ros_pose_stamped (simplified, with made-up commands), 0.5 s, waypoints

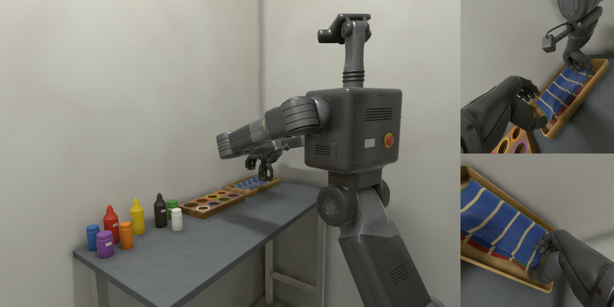R 683 -213 37, -11 -3 -99, 96 27 -11, 42, tips 15 18 124, 21 75 125, 4 75 125, -13 76 122, -28 77 109. L 565 -48 129, 34 -2 -94, -94 5 -34, 50, tips 15 -15 124, 21 -79 125, 4 -79 125, -13 -80 122, -28 -82 110. Base. Camera -572 827 448, 84 -53 -16, -54 -84 -3
right_pose: {position: {x: 0.6828, y: -0.2129, z: 0.0374}, orientation: {x: -0.602, y: -0.797, z: 0.044, w: 0.034}}
right_gripper: {position: 0.0417}
right_thumb: {thumb_x: 0.0148, thumb_y: 0.0185, thumb_z: 0.1242}
right_index: {index_x: 0.0211, index_y: 0.0753, index_z: 0.1251}
right_middle: {middle_x: 0.0040, middle_y: 0.0750, middle_z: 0.1253}
right_ring: {ring_x: -0.0129, ring_y: 0.0763, ring_z: 0.1218}
right_little: {little_x: -0.0277, little_y: 0.0775, little_z: 0.1093}
left_pose: {position: {x: 0.5655, y: -0.0480, z: 0.1295}, orientation: {x: -0.676, y: 0.716, z: -0.125, w: 0.119}}
left_gripper: {position: 0.0496}
left_thumb: {thumb_x: 0.0145, thumb_y: -0.0146, thumb_z: 0.1242}
left_index: {index_x: 0.0212, index_y: -0.0790, index_z: 0.1251}
left_middle: {middle_x: 0.0040, middle_y: -0.0794, middle_z: 0.1252}
left_ring: {ring_x: -0.0127, ring_y: -0.0797, ring_z: 0.1216}
left_little: {little_x: -0.0275, little_y: -0.0820, little_z: 0.1096}
base: {forward: 0.0000, left: 0.0000, turn_left: 0.000}

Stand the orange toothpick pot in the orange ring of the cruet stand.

right_pose: {position: {x: 0.6818, y: -0.2133, z: 0.0510}, orientation: {x: -0.602, y: -0.797, z: 0.040, w: 0.031}}
right_gripper: {position: 0.0454}
right_thumb: {thumb_x: 0.0149, thumb_y: 0.0174, thumb_z: 0.1242}
right_index: {index_x: 0.0211, index_y: 0.0773, index_z: 0.1251}
right_middle: {middle_x: 0.0040, middle_y: 0.0770, middle_z: 0.1253}
right_ring: {ring_x: -0.0129, ring_y: 0.0773, ring_z: 0.1218}
right_little: {little_x: -0.0277, little_y: 0.0795, little_z: 0.1093}
left_pose: {position: {x: 0.5654, y: -0.0481, z: 0.1294}, orientation: {x: -0.676, y: 0.716, z: -0.125, w: 0.119}}
left_gripper: {position: 0.0499}
left_thumb: {thumb_x: 0.0147, thumb_y: -0.0143, thumb_z: 0.1242}
left_index: {index_x: 0.0212, index_y: -0.0792, index_z: 0.1251}
left_middle: {middle_x: 0.0040, middle_y: -0.0795, middle_z: 0.1251}
left_ring: {ring_x: -0.0126, ring_y: -0.0799, ring_z: 0.1216}
left_little: {little_x: -0.0275, little_y: -0.0822, little_z: 0.1095}
base: {forward: 0.0000, left: 0.0001, turn_left: 0.000}
